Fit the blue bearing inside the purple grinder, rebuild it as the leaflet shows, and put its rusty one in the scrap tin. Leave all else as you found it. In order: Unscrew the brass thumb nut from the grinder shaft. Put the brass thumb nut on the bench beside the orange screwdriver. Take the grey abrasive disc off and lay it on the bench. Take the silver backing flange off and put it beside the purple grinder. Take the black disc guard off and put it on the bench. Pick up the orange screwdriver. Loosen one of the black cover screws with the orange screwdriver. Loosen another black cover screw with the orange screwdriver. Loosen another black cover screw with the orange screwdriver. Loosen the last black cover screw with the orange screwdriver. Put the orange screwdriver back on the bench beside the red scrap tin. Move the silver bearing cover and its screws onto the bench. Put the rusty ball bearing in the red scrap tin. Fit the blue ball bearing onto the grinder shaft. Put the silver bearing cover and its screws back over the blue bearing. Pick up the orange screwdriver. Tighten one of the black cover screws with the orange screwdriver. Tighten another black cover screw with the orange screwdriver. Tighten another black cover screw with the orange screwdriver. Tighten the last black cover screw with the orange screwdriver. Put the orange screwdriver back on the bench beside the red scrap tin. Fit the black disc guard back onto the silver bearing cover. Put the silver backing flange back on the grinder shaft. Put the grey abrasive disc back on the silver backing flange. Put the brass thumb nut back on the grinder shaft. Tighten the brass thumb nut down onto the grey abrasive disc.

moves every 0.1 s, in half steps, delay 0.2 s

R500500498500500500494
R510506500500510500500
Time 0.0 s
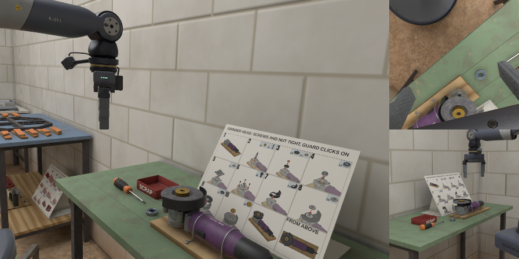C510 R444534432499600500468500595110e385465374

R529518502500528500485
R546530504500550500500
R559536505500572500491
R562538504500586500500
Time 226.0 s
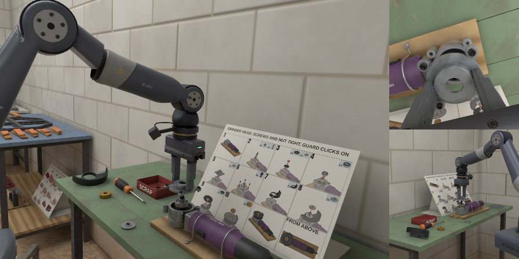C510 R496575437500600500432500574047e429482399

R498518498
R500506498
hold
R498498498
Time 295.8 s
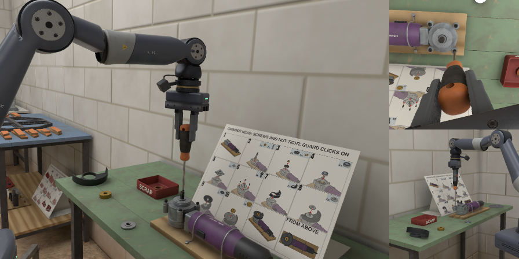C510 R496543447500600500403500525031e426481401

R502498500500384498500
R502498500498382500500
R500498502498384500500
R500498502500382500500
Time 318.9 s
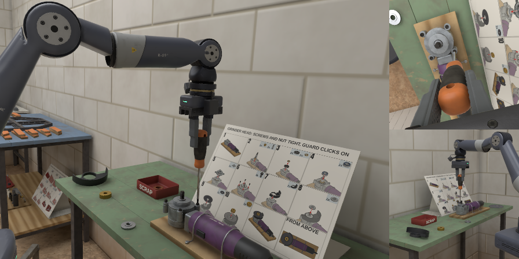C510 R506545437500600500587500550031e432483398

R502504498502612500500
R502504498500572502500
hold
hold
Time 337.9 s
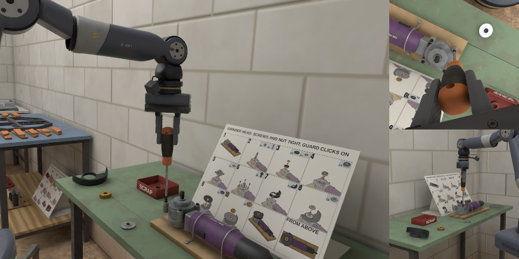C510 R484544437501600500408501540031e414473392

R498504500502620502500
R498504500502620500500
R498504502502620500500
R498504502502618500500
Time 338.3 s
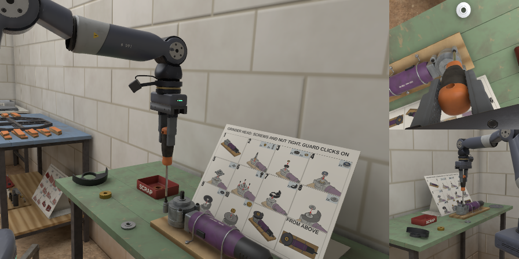C510 R484544437501600500462500593031e414473392

R500504502502620500500
R500504500502620500500
R500504500502618502500
R502504500502618500500
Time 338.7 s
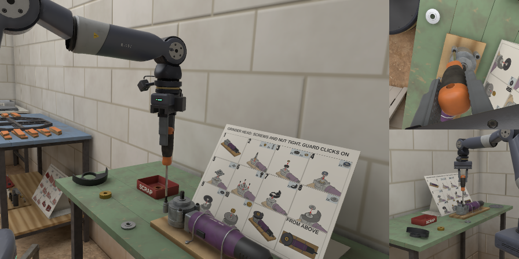C510 R484544438501600500548500588031e414473393

R502504500502618500500
R502504500502620500500
R502504500502620502500
R502504498502612502500
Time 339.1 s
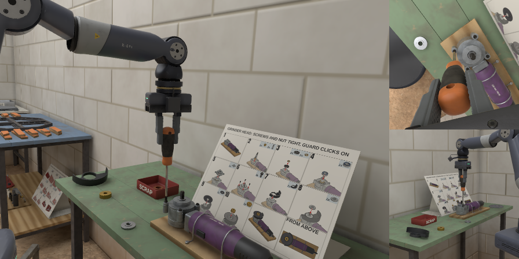C510 R485544438501600500600499508031e415473393

R500496498500570500500
R498488498500520500500
R498486498500456500500
R498492498500408500500
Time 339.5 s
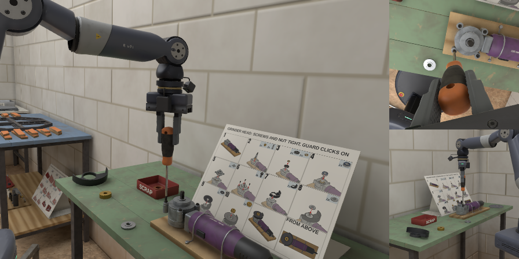C510 R485543438501600500596499473031e415473393

R496498499498388500500
R496500499498382500500
R497498497498382500500
R497498495498384500500
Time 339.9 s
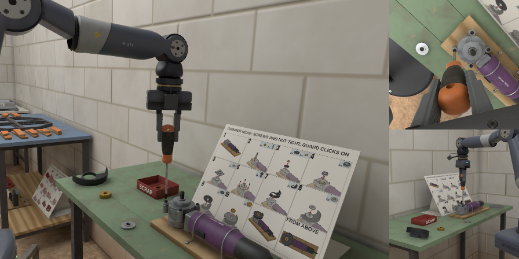C510 R484543438500600500590500545031e414473393

R497498495500384500500
R497498497500384500500
R499498496498384500500
R499500496498384500500
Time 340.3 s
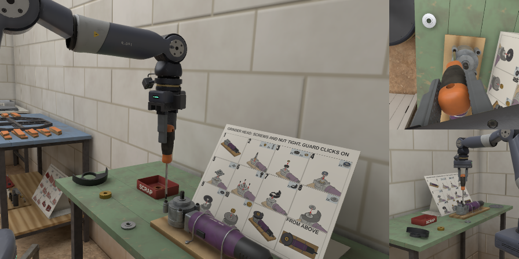C510 R484543438501600500523500597031e414473392

R501500494498384500500
R501498494498384500500
R501498496498384500500
R502498498498382500500
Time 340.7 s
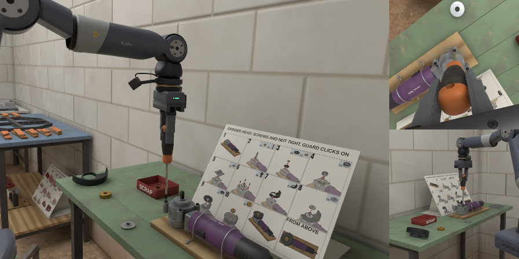C510 R484543437500600500440500580031e414473392

R502498498500382500500
R502498498500384500500
R502498498500384500500
R502498498498382500500
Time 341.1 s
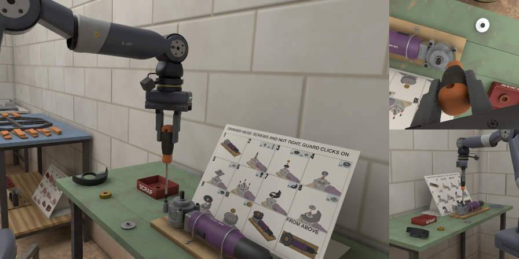C510 R485543437500600500400500492031e414473392

R502498500498384498500
R502498500500382498500
R500498500500384500500
R500498500498392500500
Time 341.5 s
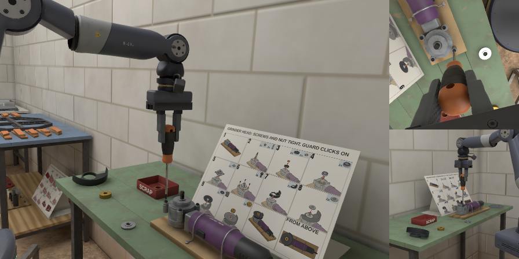C510 R485543437501600500434500425031e415473393

R500498500500434500500
R500498498500476500500
hold
hold
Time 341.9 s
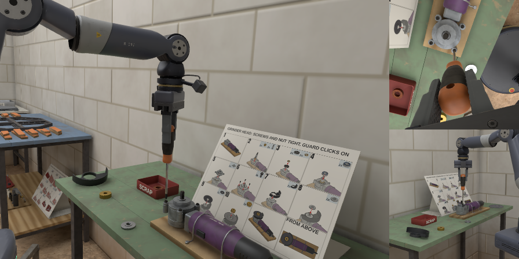C510 R486543437500600500480500402031e415473393

R498508498
R498516498500508500500
R500512498502548500500
R499504496502592502500
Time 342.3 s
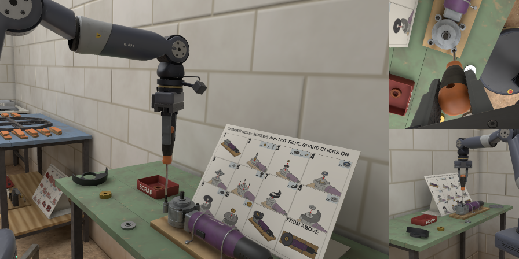C510 R485544437501600500478500402031e415473393

R497504497502614502500
R497504497502618500500
R496504499502616500500
R498504498502620500500
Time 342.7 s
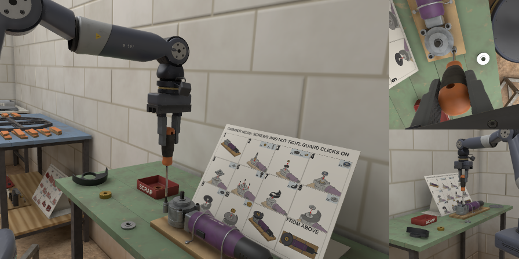C510 R485545437500600500417500445031e415473393

R498504498502618500500
R498504498502618500500
R496504499502618500500
R496504501502616500500
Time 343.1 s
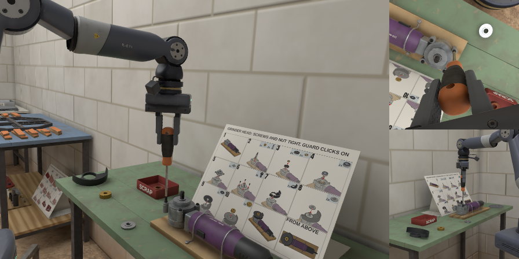C510 R485545437500600500405500530031e414473393

R498504500502618502500
R498504500502618502500
R498504502502620502500
R498504502500618500500
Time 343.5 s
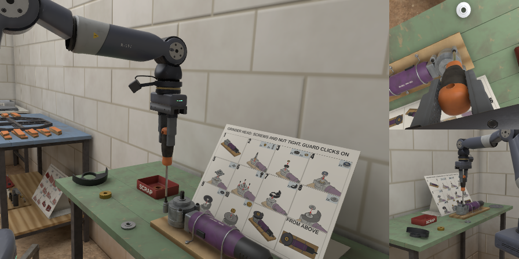C510 R484545437501600500473500596031e414473392

R500504502500618502500
R500504500502618502500
R500504500502616500500
R500504500502616500500
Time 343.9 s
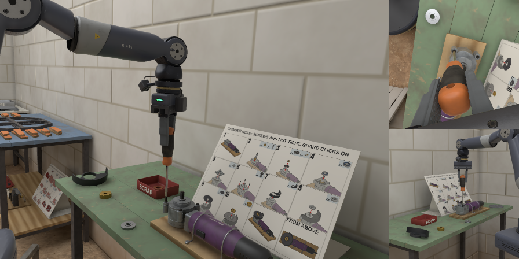C510 R484545438500600500548500588031e415473393

R500504500502620502500
R502504500502620502500
R502504500502618502500
R502504500502610500500
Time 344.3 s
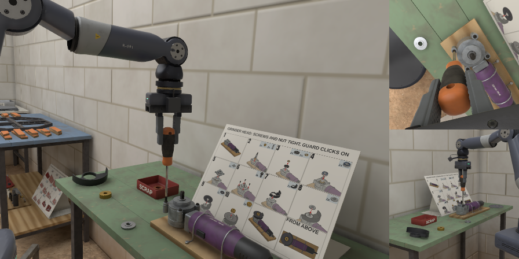C510 R485545438500600500600500508031e415473393

R500496498502568500500
R498488498500518500500
R498486498500456500500
R498492498500408500500
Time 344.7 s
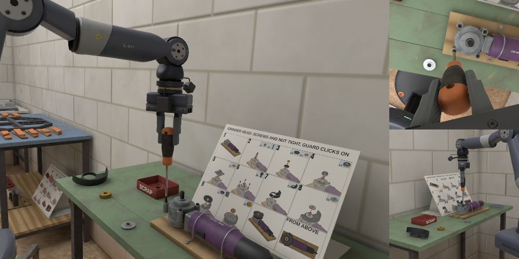C510 R485544438500600500595500470031e415473393

R496498499500388500500
R496500499498384500500
R495498497498382500500
R497498497498384500500
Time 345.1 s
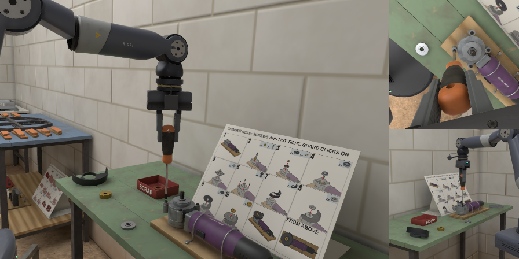C510 R484543438500600500590500544031e415473393

R499498494500384500500
R499498496500384500500
R499498494498382500500
R497498497498380500500
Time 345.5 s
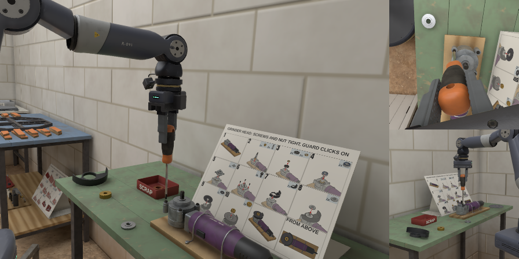C510 R484543438500600500524500597031e414473393

R499500496498384500500
R501500494498384500500
R501498496500384500500
R501498496500382500500
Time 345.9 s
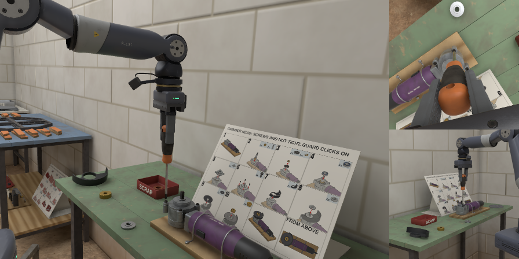C510 R484543437500600500439500580031e414473393

R501498496498384500500
R502498498498384500500
R502498500500382500500
R502498500500382500500
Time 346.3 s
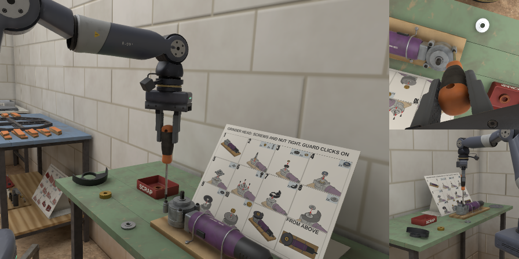C510 R485543437500600500400500504031e415473393

R502498498500384498500
R502498500500382498500
R502498500500384500500
R500500500498392500500
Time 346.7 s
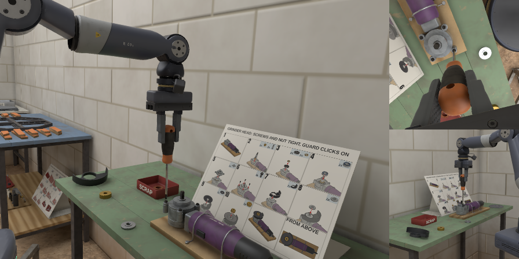C510 R485543437500600500434500425031e415473393

R500508500500434500500
R498514498500482500500
R499510496500544500500
R497504497502592500500
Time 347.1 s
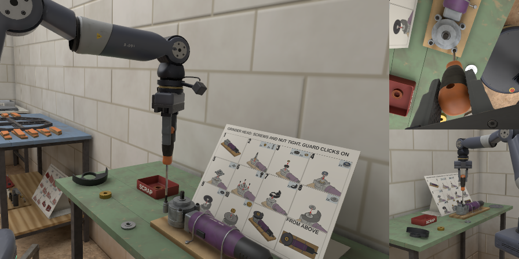C510 R486545437500600500478500403031e415473393

R497504497502614500500
R497504497502620500500
R497504497502620500500
R498504498502618502500
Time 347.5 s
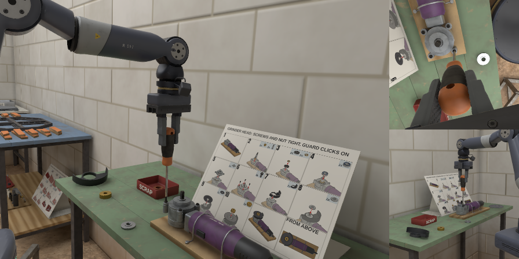C510 R485545437501600500416500445031e415473393

R496504499502618502500
R496504499502618500500
R496504501502618500500
R498504500502618502500
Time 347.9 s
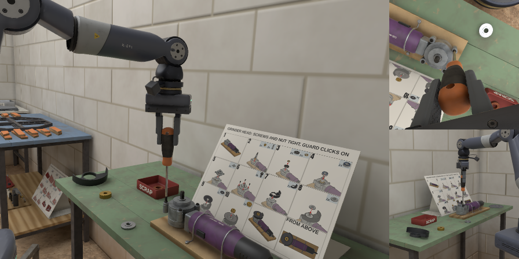C510 R484545437501600500405501530031e414473392

R498504500502620502500
R498504500502620502500
R498504502502618500500
R498504502502618500500
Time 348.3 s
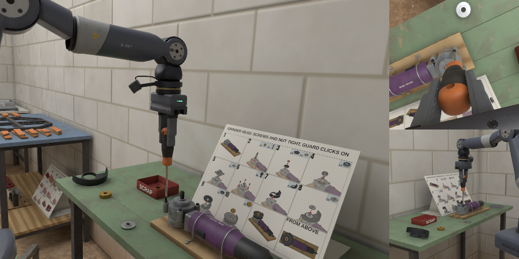C510 R484545437501600500462500593031e414473393

R498504502502620502500
R500504502502620502500
R500504502502618502500
R500504502502618500500
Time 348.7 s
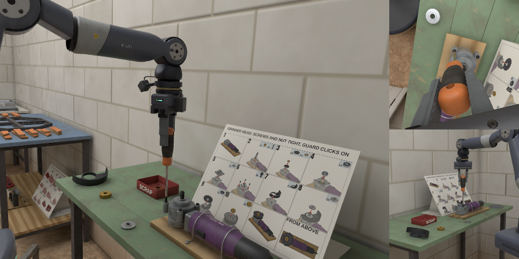C510 R484545438500600500548500588031e415473393

R500504500502620500500
R502504500502620500500
R502504500502620502500
R502504498502610500500
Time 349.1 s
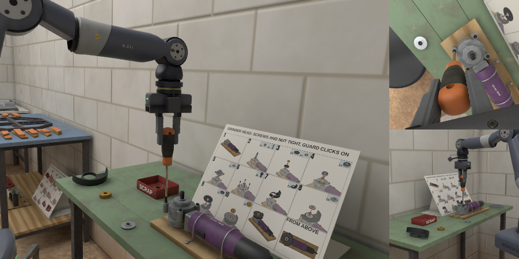C510 R485545438500600500598500519031e415473393

R500504498502572500500
hold
hold
hold
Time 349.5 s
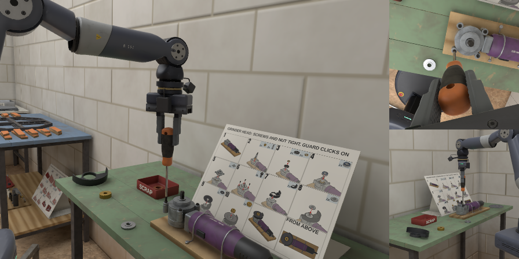C510 R485545438500600500595499467031e415473393

R500496498
R500488498500494500500
R498488498500454500500
R496492499500408500500
R496498499500386500500
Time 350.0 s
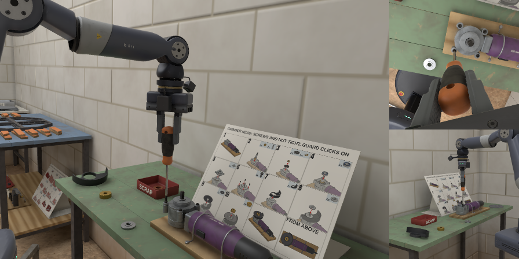C510 R485543438500600500600500491031e415473393

R497498497498384500500
R497498497498386500500
R497498497500386500500
R497498497500382500500
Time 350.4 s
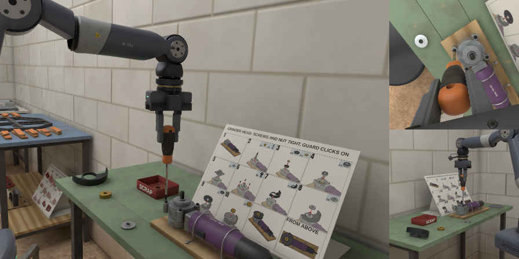C510 R484543438500600500571500570031e415473393

R497498497498382500500
R497498497498382500500
R499498496498384500500
R501498494500382500500
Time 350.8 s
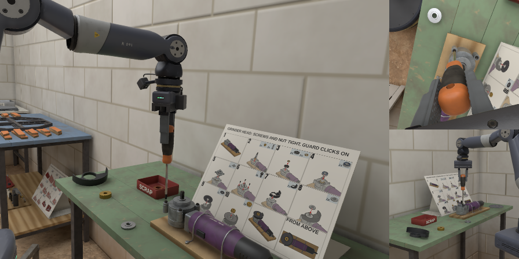C510 R484543438500600500490500599031e414473393

R501500494500384500500
R501500496498382500500
R502498498498382500500
R502498498500382500500
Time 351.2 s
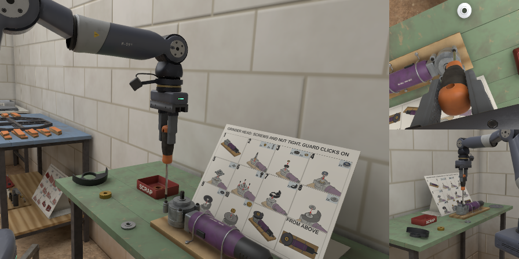C510 R484543437500600500424500565031e414473393

R501498496500384500500
R502498498500382498500
R502498500500384498500
R500498500498384500500
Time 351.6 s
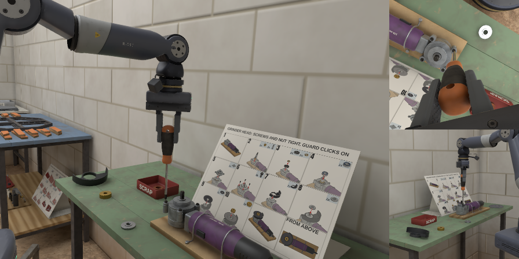C510 R485543437500600500404500471031e415473392

R500498500498384500500
R502498500500384500500
R500500500500390500500
R500508498500432500500
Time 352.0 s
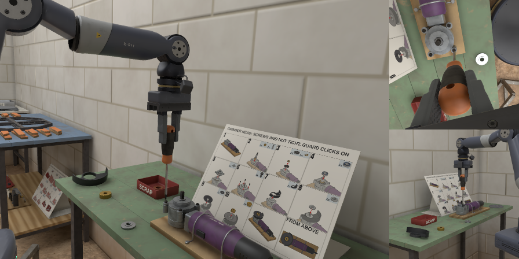C510 R486543437500600500461500408031e415473393

R500514498500484500500
R499510496502546500500
R497506497502594500500
R497504497500616500500
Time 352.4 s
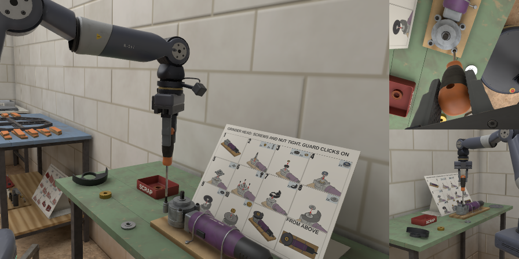C510 R485545437500600500457501410031e415473393

R498504498500618502500
R495504497502620502500
R495504497502620500500
R496504499502620500500
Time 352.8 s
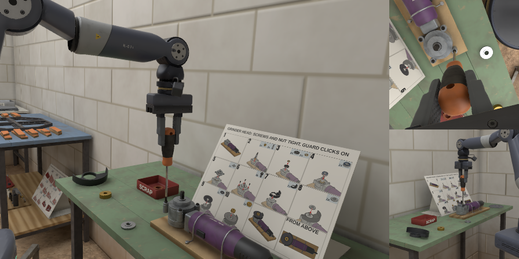C510 R485545437500600500407500464031e415473393

R498504498502618502500
R498504500502620502500
R496504501502620502500
R496504501502618500500
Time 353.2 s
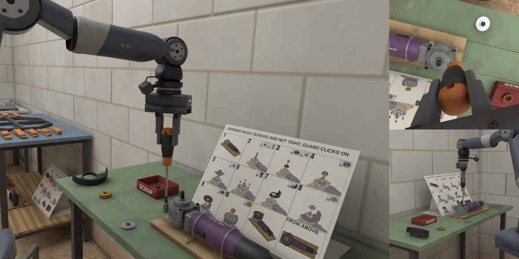C510 R485545437500600500414500551031e414473393

R496504501502618500500
R498504502502618502500
R500504502502620502500
R500504502502618502500
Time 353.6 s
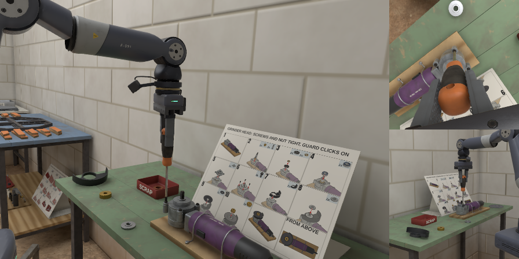C510 R484545437501600500484500599031e414473393

R500504502502620500500
R500504502502620500500
R500504500502620500500
R502504500502620500500
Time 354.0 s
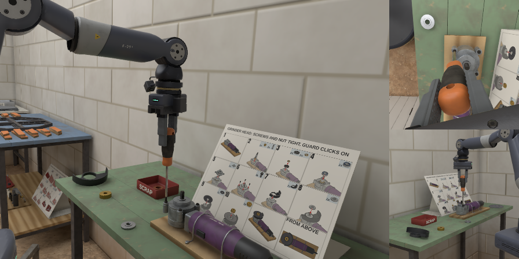C510 R484545438500600500565500576031e415473393

R502504500502620500500
R502504500502620500500
R502504498502610500500
R500496498502570500500
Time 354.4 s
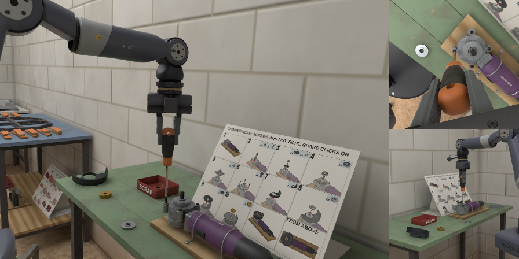C510 R485545438500600500600500497031e415473393

R500488498500520500500
R498488498500458500500
R498494498500408500500
R496498499500386500500
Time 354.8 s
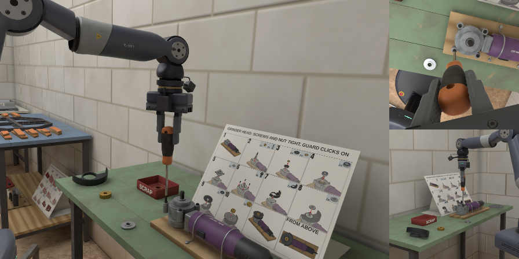C510 R485544438500600500598500481031e415473393

R496498499498382500500
R497498497498386500500
R497498497500384500500
R497498495500382500500
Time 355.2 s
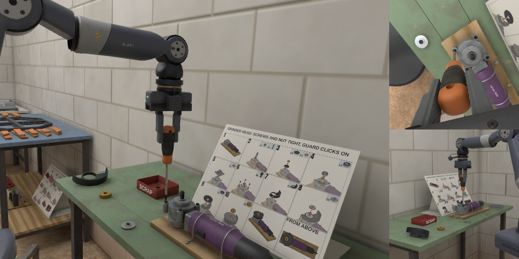C510 R484544438500600500578500562031e415473393

R497498497500382500500
R499498496498384500500
R499498496498384500500
R499498496498384500500
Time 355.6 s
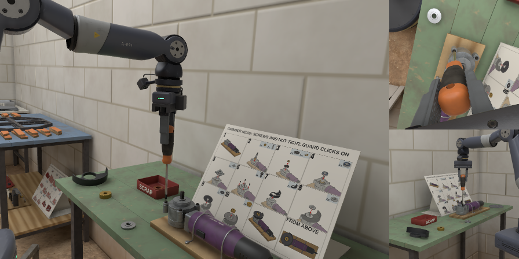C510 R484543438500600500501500600031e414473393

R501498494500384500500
R501498496500384500500
R501498496500384498500
R502500498498382498500
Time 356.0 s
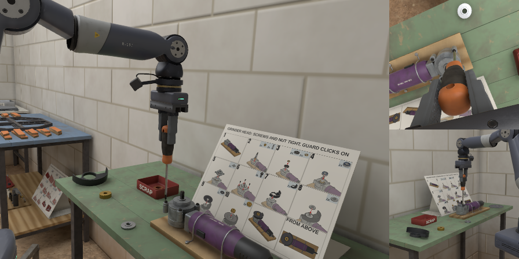C510 R484543437500600500424500565031e414473392

R502498498498382500500
R502498498498382500500
R502498498500382500500
R502498498500382500500
